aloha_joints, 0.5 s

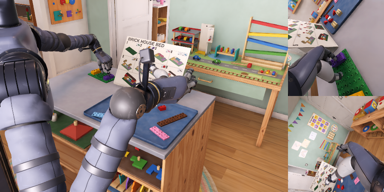R joints 0 38 30 141 73 -60 95, 441 -244 1173, 40 92 3, 90 -39 -19, 96, tips 15 -12 123, 21 106 124, 4 106 125, -13 107 122, -28 104 102. L joints 50 55 -20 19 88 -92 -118, 479 624 819, 12 2 -99, -40 92 -3, 27, tips 15 -17 124, 15 -75 125, 6 -44 74, -10 -40 66, -22 -39 59. Torso joints 681. Base. Camera 123 -782 1421, 36 80 -47, 92 -40 2
[0.881, 0.966, -0.349, 0.335, 1.528, -1.601, -2.052, 0.28, 0.015, -0.017, 0.124, 0.015, -0.075, 0.125, 0.006, -0.044, 0.074, -0.010, -0.040, 0.066, -0.022, -0.039, 0.059, 0.005, 0.656, 0.530, 2.463, 1.270, -1.048, 1.653, 1.00, 0.015, -0.012, 0.123, 0.021, 0.106, 0.124, 0.004, 0.106, 0.125, -0.013, 0.107, 0.122, -0.028, 0.104, 0.102, 0.681, 0.000, 0.000, 0.000]

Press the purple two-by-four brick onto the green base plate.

[0.798, 1.003, -0.321, 0.486, 1.548, -1.601, -1.961, 0.31, 0.015, -0.018, 0.124, 0.017, -0.081, 0.127, 0.006, -0.044, 0.075, -0.010, -0.040, 0.066, -0.021, -0.039, 0.059, 0.006, 0.658, 0.532, 2.464, 1.272, -1.049, 1.655, 1.00, 0.015, -0.012, 0.123, 0.021, 0.106, 0.124, 0.004, 0.106, 0.125, -0.013, 0.107, 0.122, -0.028, 0.104, 0.102, 0.681, 0.000, 0.000, 0.000]
